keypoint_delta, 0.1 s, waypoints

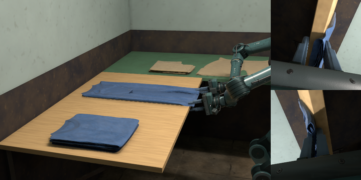R 354 682 1918, -93 22 29, 21 98 -6, 5. L 284 697 1715, -93 24 29, -23 -97 7, 29. Base. Camera 1489, -1 33 94, 100 3 0

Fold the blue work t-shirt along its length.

R503498499500496500502504499 L504489501506520496491465500 B500500500
